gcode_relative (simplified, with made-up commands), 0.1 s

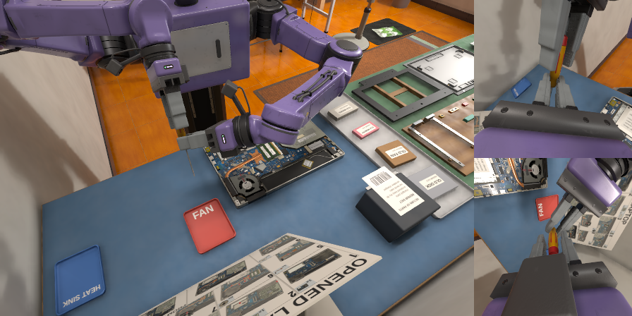R 431 -111 1028, 61 -1 -80, 77 26 58, 32. L 461 -105 995, -39 -87 -31, -69 50 -52, 15. Base. Camera 846 -97 1390, -60 16 -78, 31 95 -4

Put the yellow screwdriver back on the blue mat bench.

T1 G91 G1 X0.4 Y-5.9 Z3.4 A0.1 B1.2 C0.0 S32.2
T2 G91 G1 X3.0 Y5.4 Z-0.3 A0.4 B-2.4 C-1.0 S0.4
